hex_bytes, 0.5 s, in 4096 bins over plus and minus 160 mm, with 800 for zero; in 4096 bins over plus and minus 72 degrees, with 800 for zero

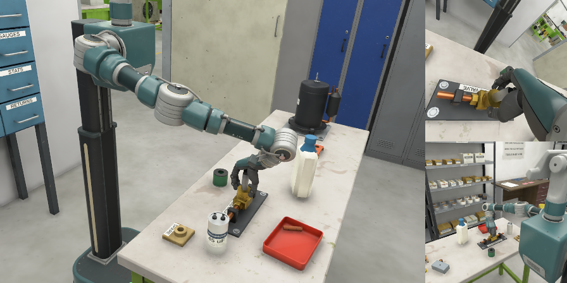R 138 606 905, -1 100 -1, -67 0 75, 40, tips 14 19 124, 24 73 125, 7 73 126, -10 40 66, -22 39 59. Base. Camera 1525, 3 44 90, 100 -7 0

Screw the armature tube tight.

80B80B8007F6800D16C978178B47D97F97887E87F97887E08017FF7C18088077D1800800800
